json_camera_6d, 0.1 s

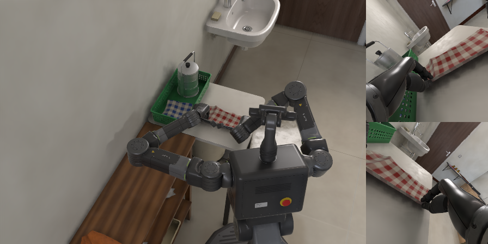R 301 36 2132, 12 41 90, 36 -87 34, 0, tips 14 37 126, 24 48 125, 6 51 127, -10 42 59, -21 41 53. L 113 -21 2184, 12 41 90, -36 87 -34, 0, tips 15 -38 125, 25 -50 126, 6 -50 125, -10 -42 59, -22 -41 53. Base. Camera 1656, -1 -66 -75
{"right": {"position": [0.301, 0.036, 2.132], "rotation": [-0.924, -0.286, 0.253, 0.362, -0.867, 0.343], "gripper": 0.000, "thumb": [0.014, 0.037, 0.126], "index": [0.024, 0.048, 0.125], "middle": [0.006, 0.051, 0.127], "ring": [-0.010, 0.042, 0.059], "little": [-0.021, 0.041, 0.053]}, "left": {"position": [0.113, -0.021, 2.184], "rotation": [0.927, 0.279, -0.252, -0.356, 0.869, -0.344], "gripper": 0.000, "thumb": [0.015, -0.038, 0.125], "index": [0.025, -0.050, 0.126], "middle": [0.006, -0.050, 0.125], "ring": [-0.010, -0.042, 0.059], "little": [-0.022, -0.041, 0.053]}, "base": [0.000, 0.000, 0.000]}

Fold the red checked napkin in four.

{"right": {"position": [0.296, 0.054, 2.130], "rotation": [-0.924, -0.286, 0.252, 0.358, -0.880, 0.311], "gripper": 0.001, "thumb": [0.016, 0.048, 0.123], "index": [0.023, 0.045, 0.124], "middle": [0.006, 0.046, 0.124], "ring": [-0.010, 0.041, 0.059], "little": [-0.021, 0.041, 0.053]}, "left": {"position": [0.107, -0.004, 2.182], "rotation": [0.923, 0.285, -0.258, -0.360, 0.877, -0.319], "gripper": 0.000, "thumb": [0.015, -0.047, 0.122], "index": [0.023, -0.045, 0.124], "middle": [0.006, -0.047, 0.124], "ring": [-0.010, -0.042, 0.059], "little": [-0.021, -0.040, 0.054]}, "base": [0.000, 0.000, 0.000]}
